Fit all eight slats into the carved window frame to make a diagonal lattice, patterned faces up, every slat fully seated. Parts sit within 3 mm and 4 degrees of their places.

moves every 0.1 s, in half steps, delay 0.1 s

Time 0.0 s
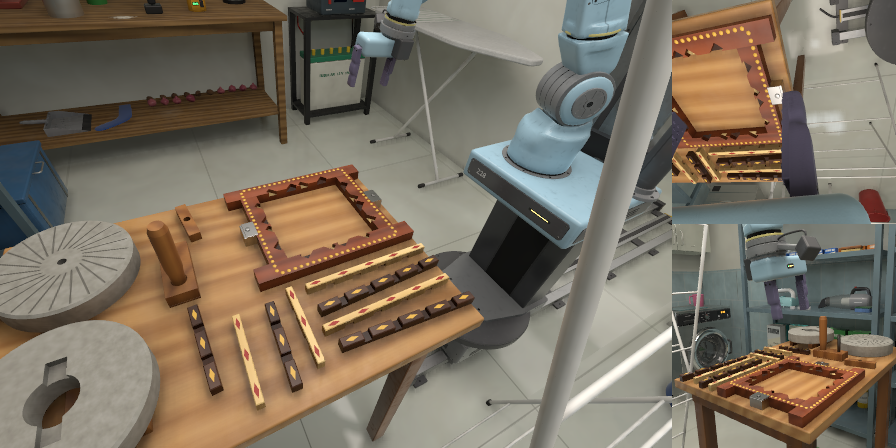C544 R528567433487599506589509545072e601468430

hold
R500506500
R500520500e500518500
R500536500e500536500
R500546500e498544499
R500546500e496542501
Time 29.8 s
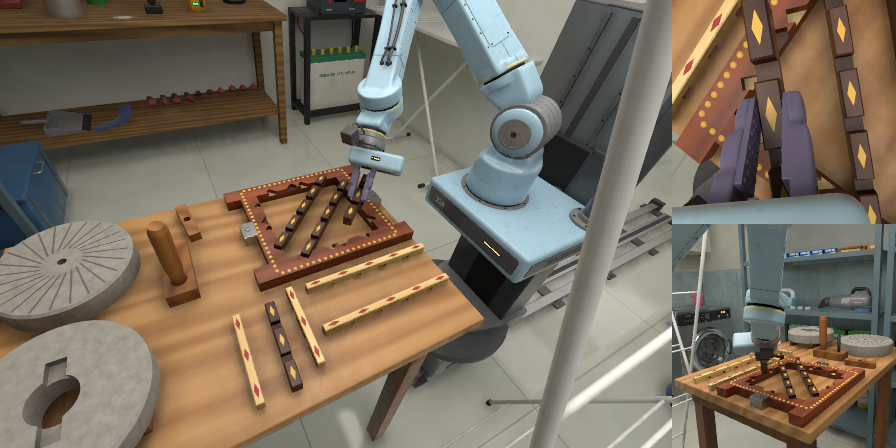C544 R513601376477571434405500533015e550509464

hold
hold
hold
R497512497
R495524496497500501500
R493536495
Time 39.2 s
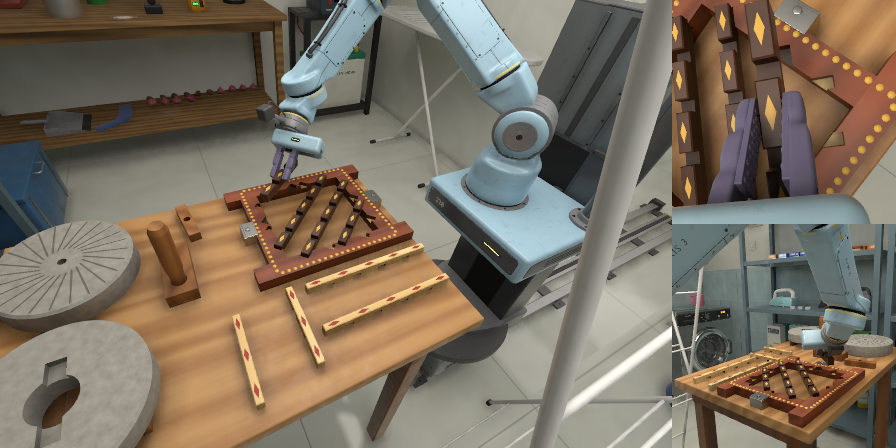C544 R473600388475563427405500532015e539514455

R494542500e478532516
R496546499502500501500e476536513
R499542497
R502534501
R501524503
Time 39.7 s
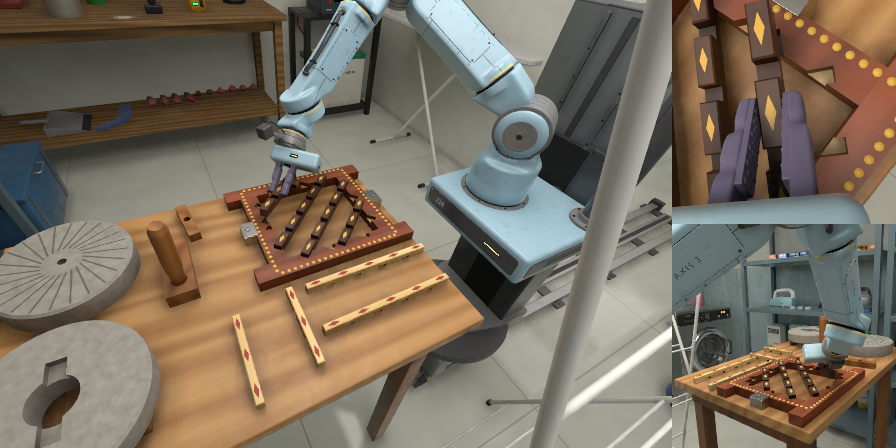C544 R472611387475564427405499532015e534523459

R500516500
R500514500
R500514500
R500512500
R500512500
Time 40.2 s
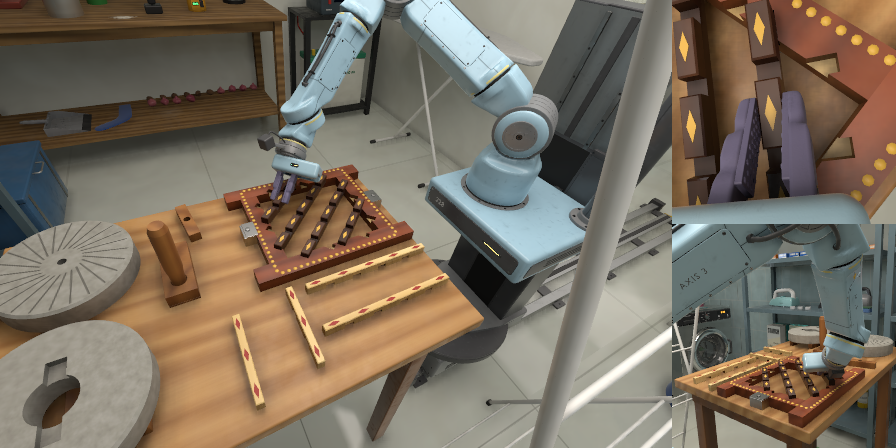C544 R472615388475564427405499532015e532526460

hold
hold
R500506500501500498510
R500506500501500498508
hold
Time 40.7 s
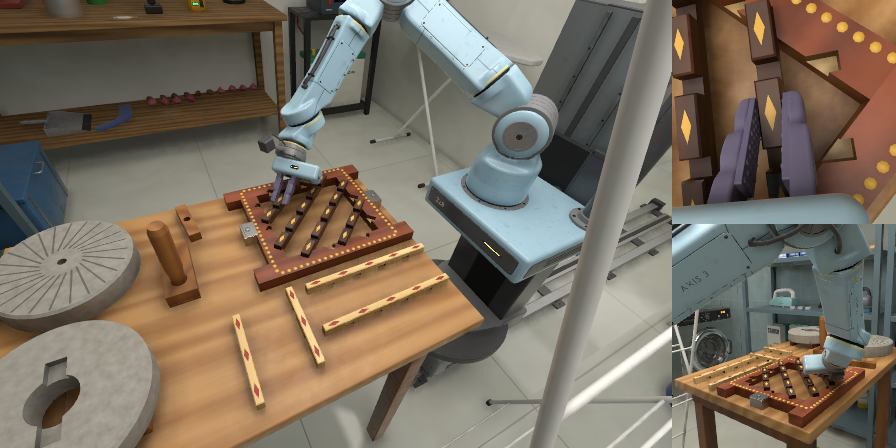C544 R472617388475564427405500532021e532527460

hold
hold
hold
R499478502
R499456497500498500500
R502438482500490500500
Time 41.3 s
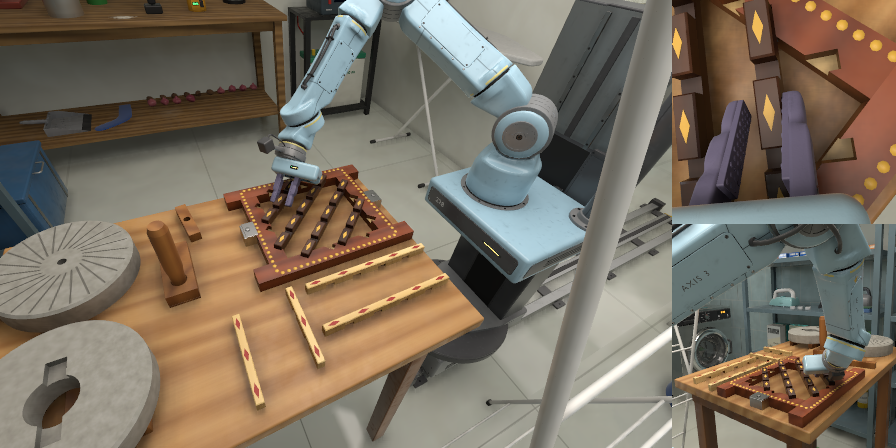C544 R472613388475564427405500532023e533523458

R505432461500480500500
R512446430500474500500
R518472407500472500500
R518490394500470500500
R519496392500470500500e469514438
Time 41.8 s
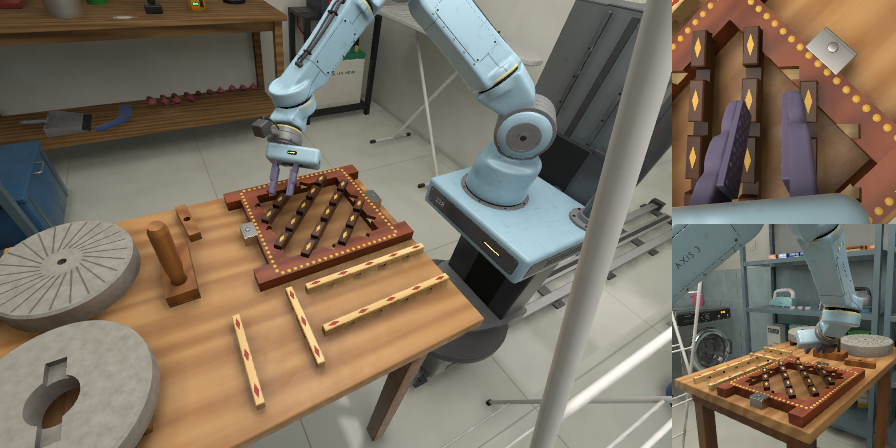C544 R475601371491564424401500511023e532516442

R519500390500472500500
R519500392500472500500
R519500392500472500500
R518500394500472500500
R520502393500470500500
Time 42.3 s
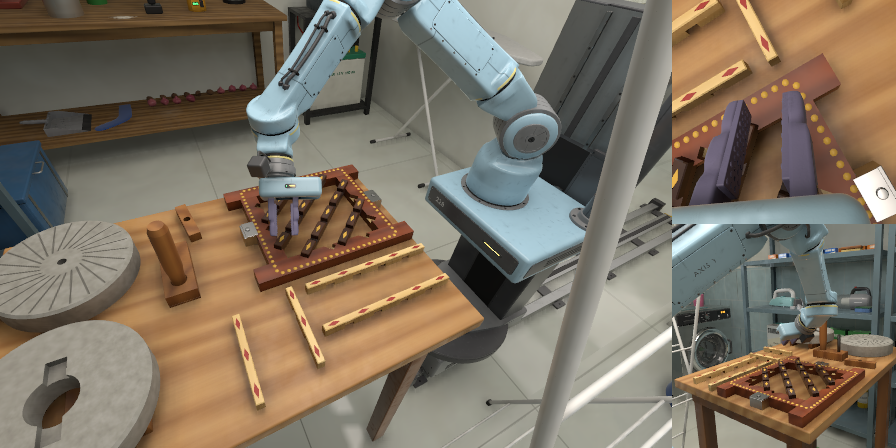C544 R481601341512564424401500484023e524522422

R519504397500472500500
R516508406500474500500e481540428
R514508418500478500500e484540437
R510508442500484500500e491530452
R507506462500490500500e496520469
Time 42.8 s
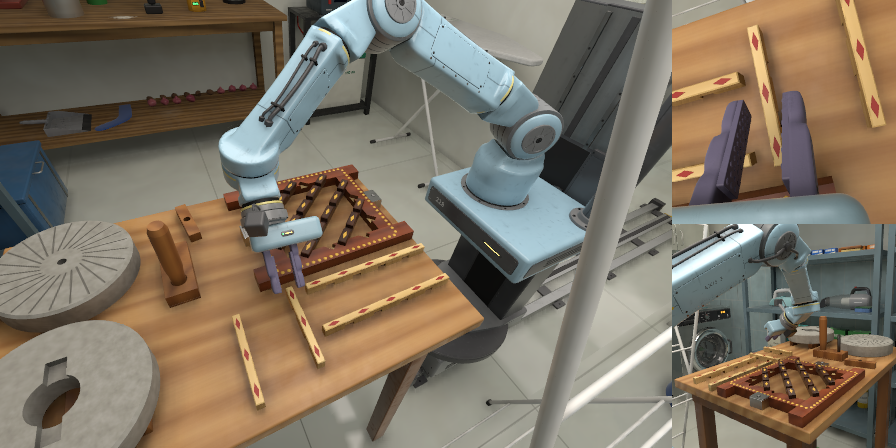C544 R485602316530564429408500461023e520531403

R503504484e496512486
R501502496
R500500500
hold
R502502501
R508510503
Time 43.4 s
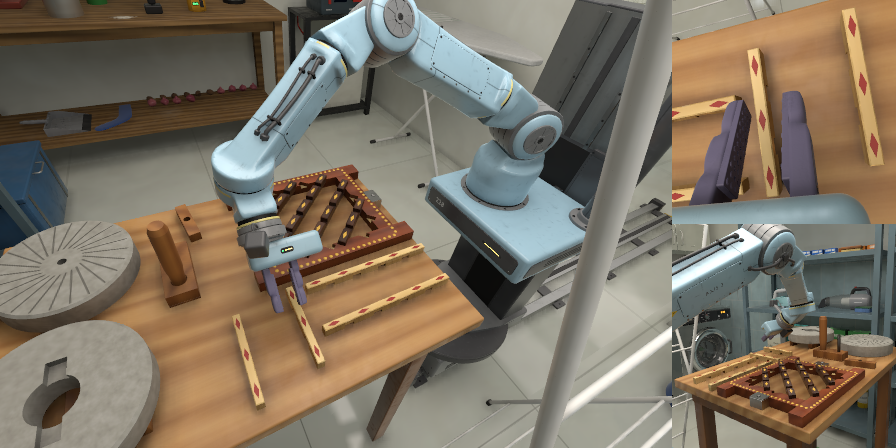C544 R486603312532564430409500458023e519533401

R514522507
R520536509
R523544508
R515542505500498500500
R508534503
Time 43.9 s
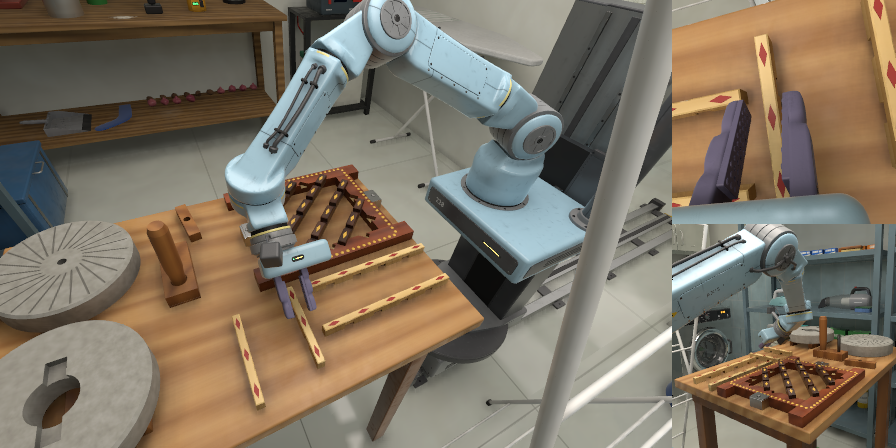C544 R491611314532564430409500458023e518535403

R502530501
R502530501
R504524501
R504516501
hold
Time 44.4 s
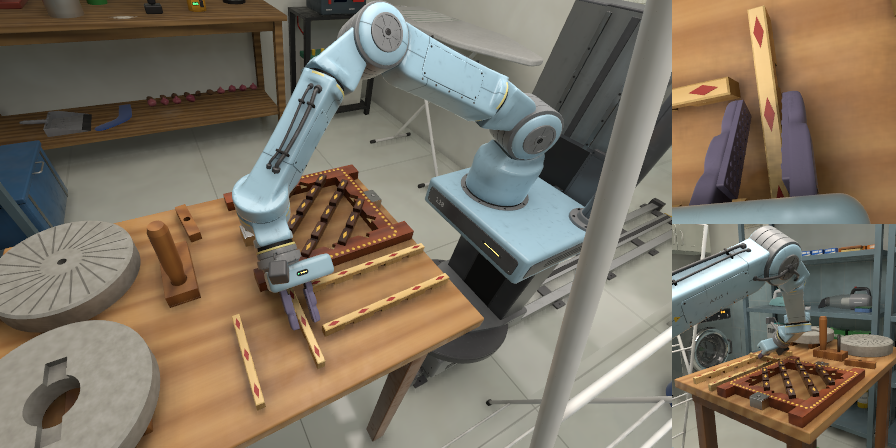C544 R491619314533564431410500457023e516539402

R502502501
hold
hold
R500500500500500500477
hold
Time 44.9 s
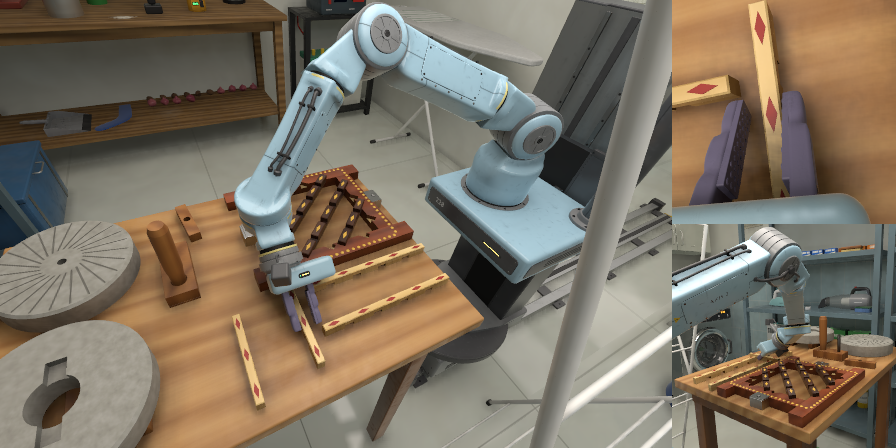C544 R492619314533564431410500457023e516539402

hold
hold
hold
hold
R500496500
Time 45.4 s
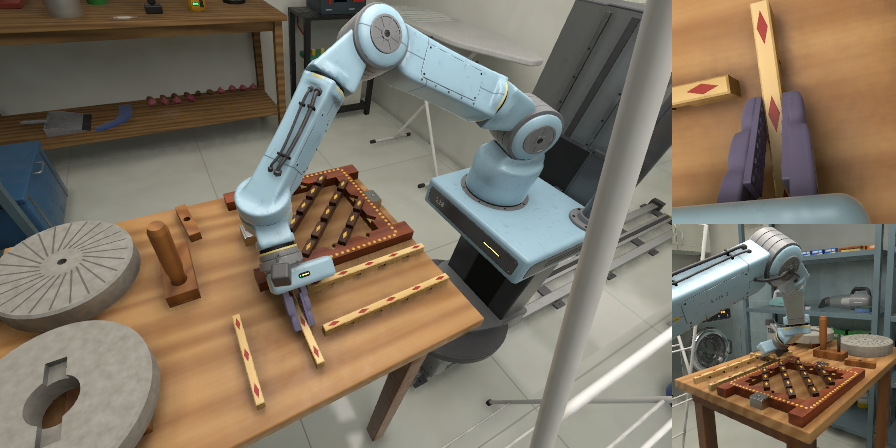C544 R492620314533564431410500457011e516539402

R500480500
R498462499500502500500
R496450499499514502500
R496446499499530502500e521448524
R495450502500542500500
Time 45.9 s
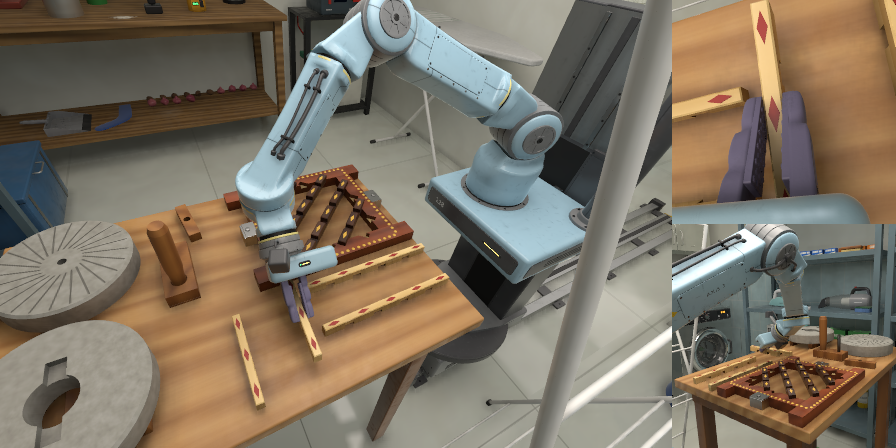C544 R491609314524564427405499468011e520530405

R491458507500550500500
R491464514500552500500
R491466525499552502500
R493474532499552502500
R494482536500552500500
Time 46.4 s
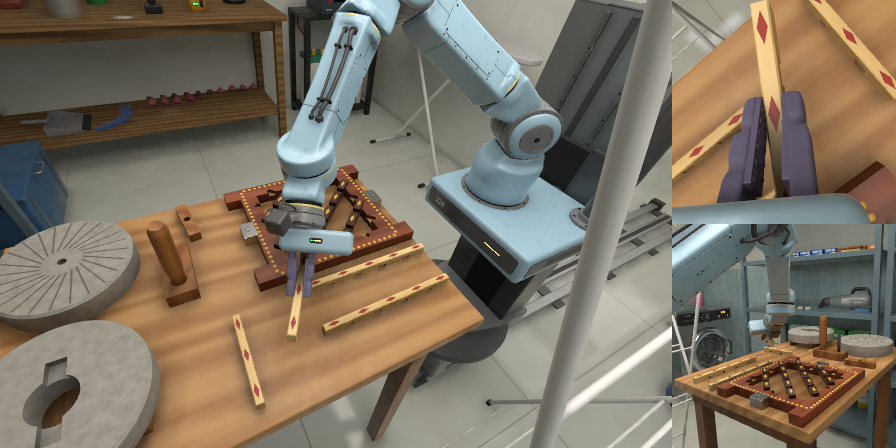C544 R489600319488564424401499515011e527518415

R494488540500552500500
R494492542500550500500e487524568
R493494544500550500500
R495494545499552502500
R494496547499552502500
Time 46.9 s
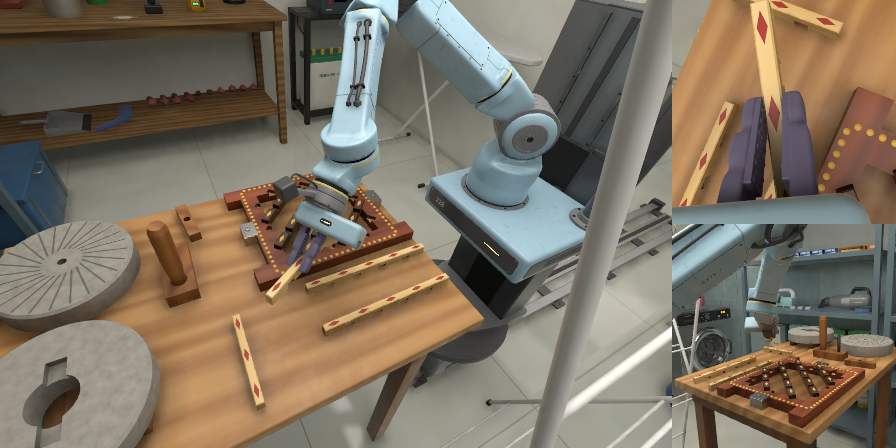C544 R488597331454564438420500560011e525522430

R494500547500554500500
R494500547502554501500
R496500549502554501500
R496500549501554503500e512480472
R497502550502554501500
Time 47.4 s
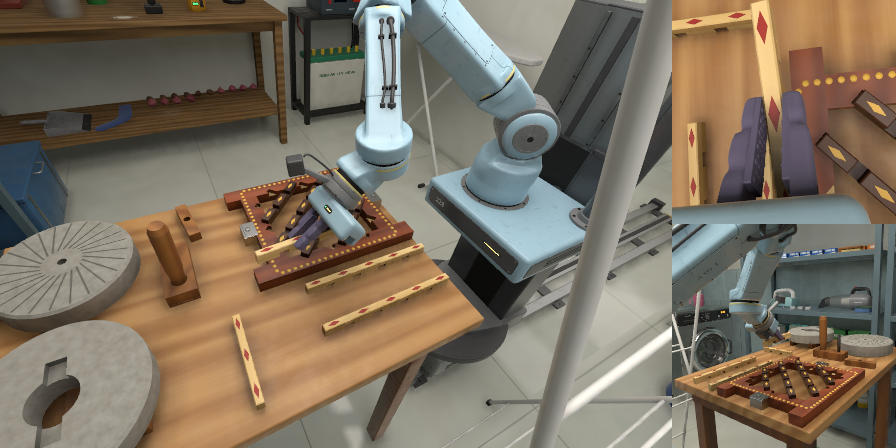C544 R487597344430564468458500591011e528517427

R497502550500554500500
R498502548500552500500
R497504550502552501500e506492466
R500504549502554501500e501496466
R501506545500548500500e502498471
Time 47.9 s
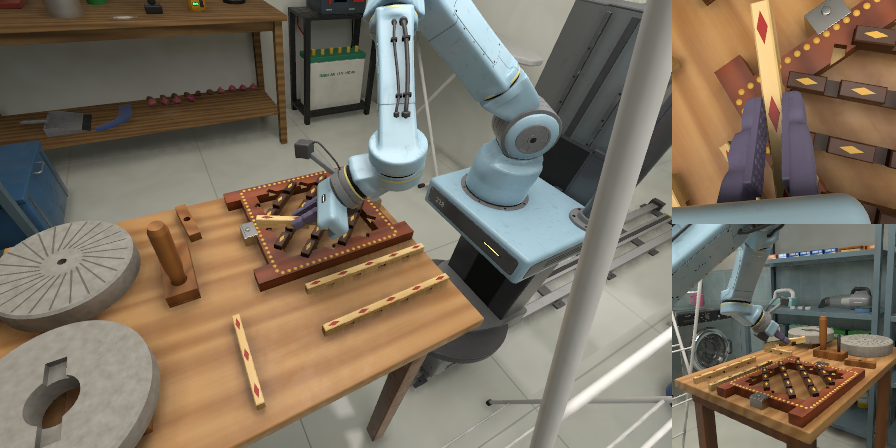C544 R487598358424564506507500600011e530514418

R501506539500542500500e500500475
R500506530502532501500e498504482
R502504518502520501500
R501502509500510500500
R499500502500504500500
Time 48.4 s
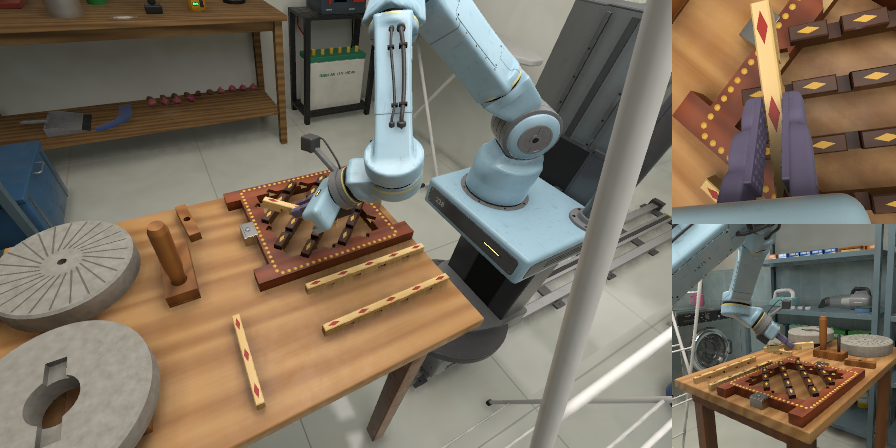C544 R487600364427564525532500595011e530514414

hold
hold
R500520500498498499500
R501542498497498497500
R501550498
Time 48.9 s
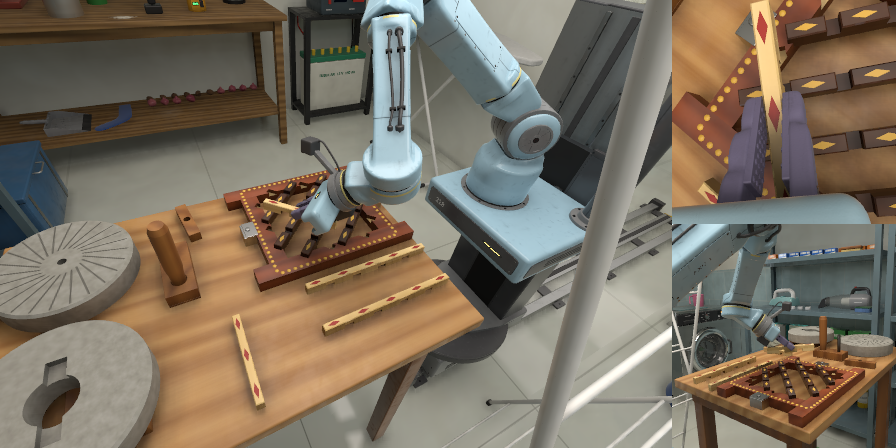C544 R487604364428565524532500595011e528517413

R500544500e477532492
R500534500
R500524500
R502516501
R500516500
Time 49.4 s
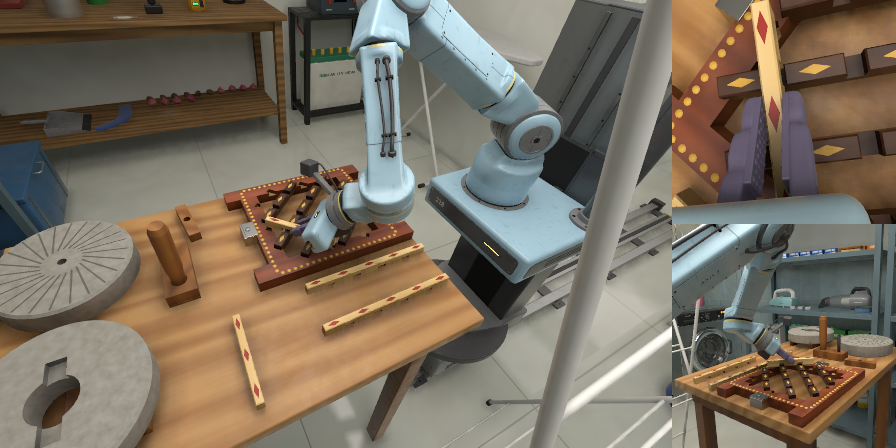C544 R487613364428565524532500595011e524523411

R500516500
R500516500
R499514502
R500512500
hold
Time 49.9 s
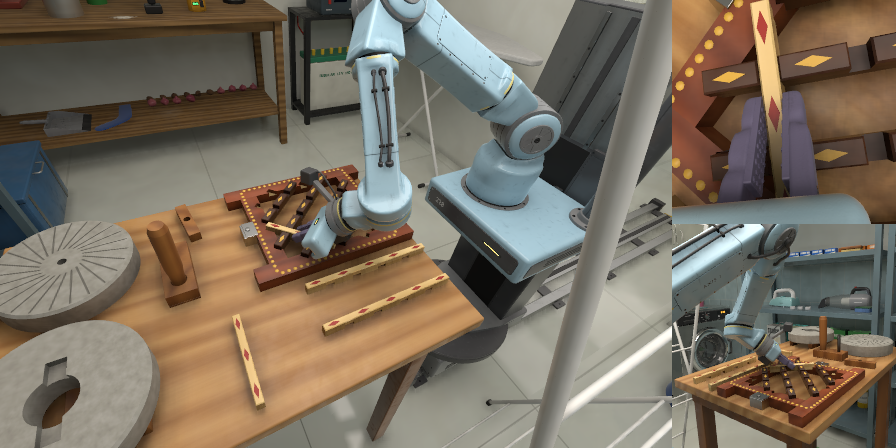C544 R487617364428565524532500595011e522526410

hold
R500504500500500500512
hold
hold
hold
hold
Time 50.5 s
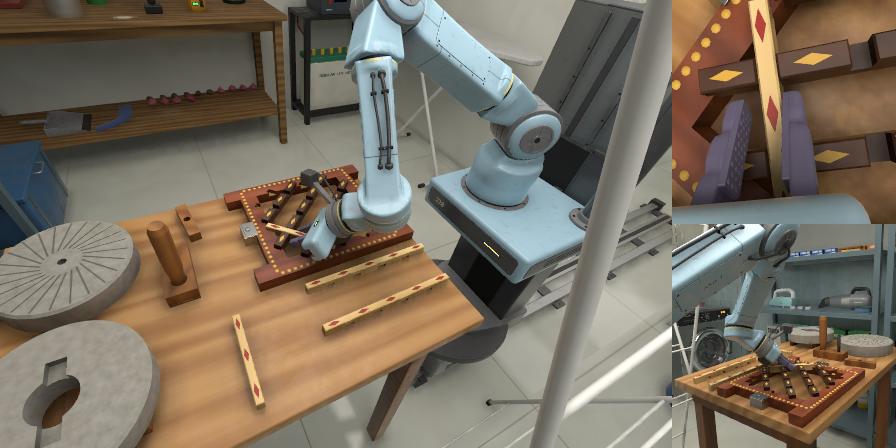C544 R487617364428565524532500595023e522526410

hold
R502480501500500500508e504490512
R502456501
R501434492499508497500
R498422474499514497500
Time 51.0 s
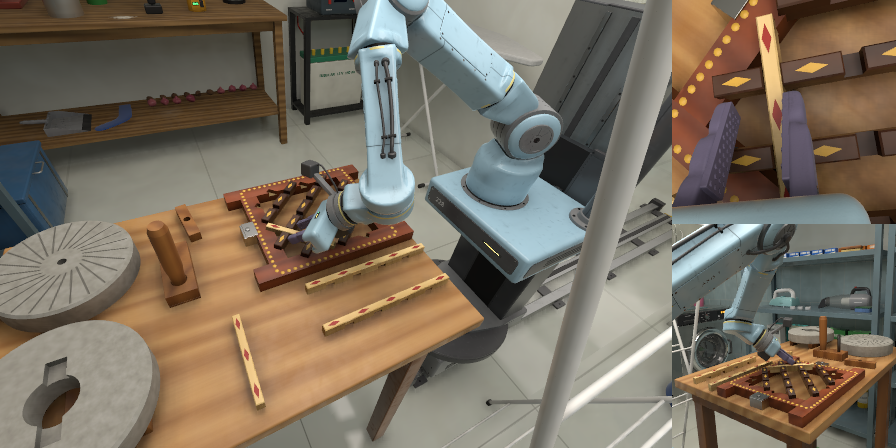C544 R487608364429566525534500594031e525521412

R494438443499518497500e519480458
R492462413499520497500e504508427
R492484396499520497500e499528406
R495490392499520497500e501536399
R494498394499522497500e504542398
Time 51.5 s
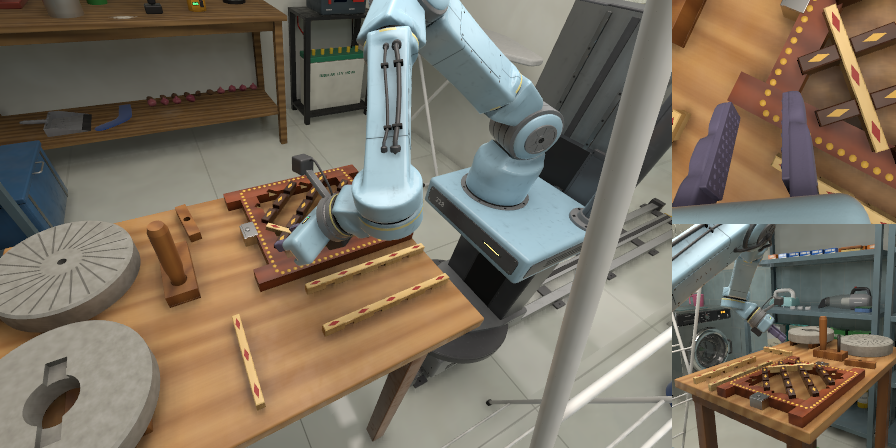C544 R486599341437568537551500586031e528523392

R493500394496520499500e509548395
R492502396496520499500e517552398
R492502400498518499500e524556396
R493506404498516499500e529560400
R494508415498516499500e534562408
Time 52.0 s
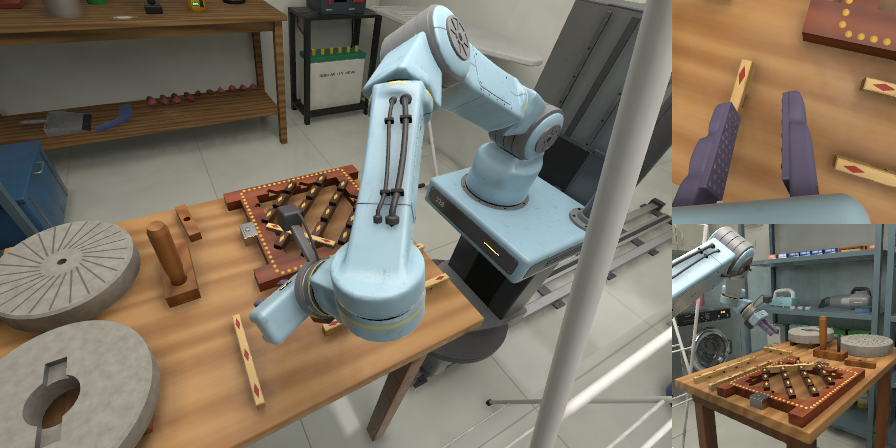C544 R484600313447571547566500575031e533537364

R494508439497512501500e528552431
R497506461497506501500e518536455
R498502482e508518477
R500502494500502500500e502510494
R500500500e501504498
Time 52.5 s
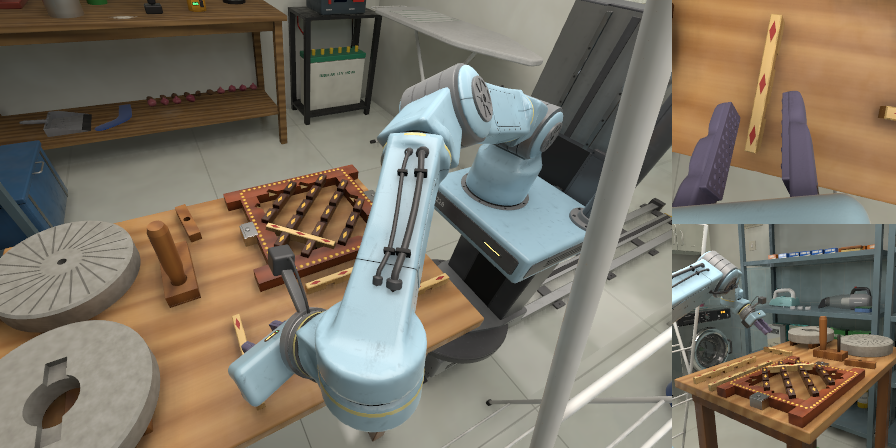C544 R483601304450571549571501570031e537546353

hold
hold
R485512505
R473526510
R466544513501500498500
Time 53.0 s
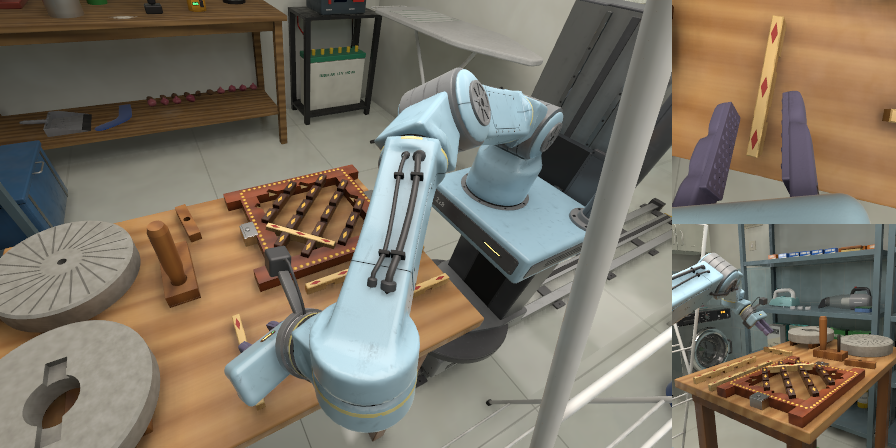C544 R480604305450571550571501570031e536549353

R466552512
R476554509
R487546506
R495536502
R497530501
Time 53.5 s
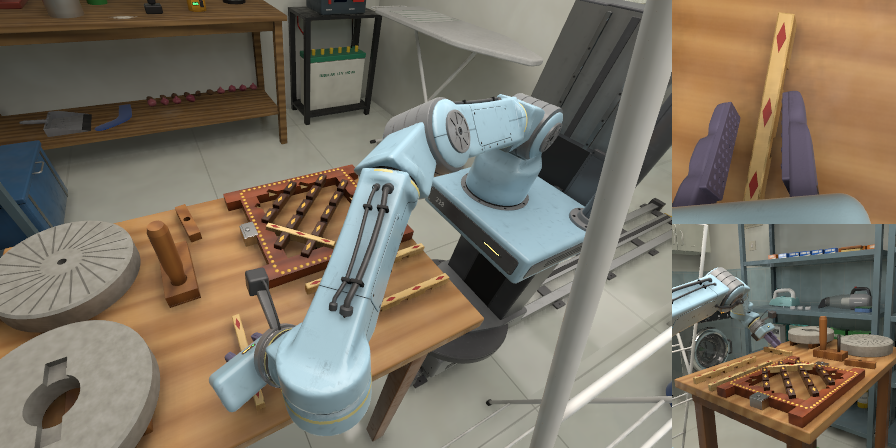C544 R475617307451572550571500570031e533557352

R499522497
R497516497
hold
R498502499
hold
